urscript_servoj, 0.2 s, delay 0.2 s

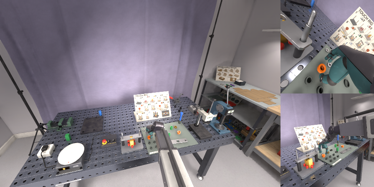R joints 5 80 139 15 -46 -25, 760 -10 903, -1 0 -100, 97 23 -1, 49, tips 15 15 122, 24 79 123, 6 79 123, -8 32 78, -18 33 70. Torso joints 712. Base. Camera 45 160 1720, 88 -11 -47, -12 -99 0
servoj([0.0836, 1.3947, 0.139, 0.2659, -0.7986, -0.4439])
rq_move(121)
set_thumb([0.015, 0.015, 0.122])
set_index([0.024, 0.079, 0.123])
set_middle([0.006, 0.079, 0.123])
set_ring([-0.008, 0.032, 0.078])
set_little([-0.018, 0.033, 0.070])
set_torso([0.712])
set_base([0.000, 0.000, 0.0000])

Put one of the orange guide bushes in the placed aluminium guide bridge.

servoj([0.0834, 1.3627, 0.142, 0.2739, -0.7679, -0.4552])
rq_move(157)
set_thumb([0.015, 0.020, 0.122])
set_index([0.024, 0.071, 0.123])
set_middle([0.006, 0.069, 0.123])
set_little([-0.018, 0.033, 0.071])
set_base([0.000, 0.000, 0.0001])
